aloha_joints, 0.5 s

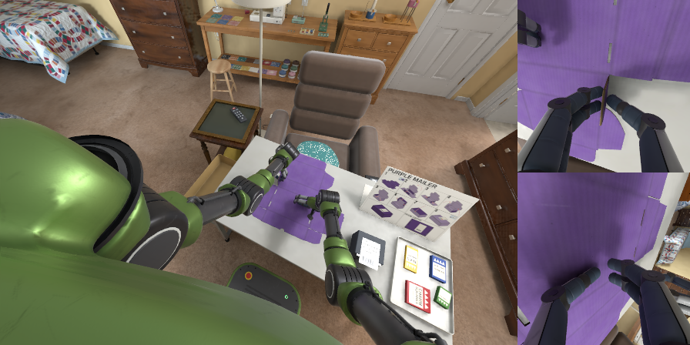R joints -17 16 60 1 -64 -74, 555 20 745, 12 70 -71, -13 72 69, 10, tips 0 -13 145, 12 14 147, -12 14 147. L joints -8 32 45 -28 -82 -76, 631 164 780, 0 -21 -98, -1 98 -21, 4, tips 0 13 145, 12 -9 147, -12 -8 147. Torso joints 683. Base. Camera 92 31 1675, 49 24 -84, 44 -90 0
[-0.143, 0.563, 0.777, -0.485, -1.437, -1.326, 0.03, 0.000, 0.013, 0.145, 0.012, -0.009, 0.147, -0.012, -0.008, 0.147, -0.298, 0.275, 1.040, 0.022, -1.123, -1.299, 0.08, 0.000, -0.013, 0.145, 0.012, 0.014, 0.147, -0.012, 0.014, 0.147, 0.683, 0.000, 0.000, 0.000]

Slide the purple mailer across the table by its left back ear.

[-0.144, 0.568, 0.770, -0.485, -1.435, -1.325, 0.00, 0.000, -0.009, 0.135, 0.012, 0.010, 0.139, -0.012, 0.010, 0.139, -0.297, 0.266, 1.062, 0.022, -1.139, -1.302, 0.36, 0.000, -0.048, 0.150, 0.012, 0.015, 0.147, -0.012, 0.015, 0.147, 0.682, 0.000, 0.000, 0.000]
